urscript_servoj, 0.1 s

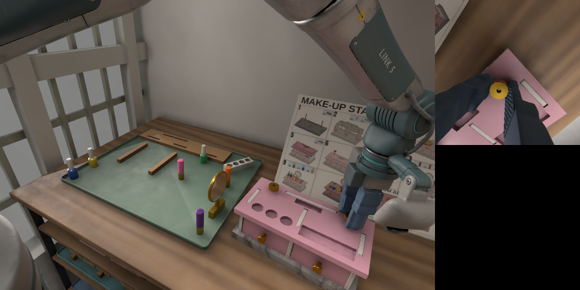R joints 39 61 65 0 53 -156, 575 -444 109, 0 0 -100, -89 -46 0, 24. Torso joints 298. Base. Camera 111 -376 483, 75 44 -49, 52 -85 4
servoj([0.6826, 1.0660, 1.1378, -0.0043, 0.9329, -2.7308])
rq_move(186)
set_torso([0.298])
set_base([0.000, 0.000, 0.0000])

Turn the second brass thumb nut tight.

servoj([0.6809, 1.0551, 1.1612, 0.0076, 0.9226, -2.2038])
rq_move(203)
set_base([0.000, 0.000, -0.0002])
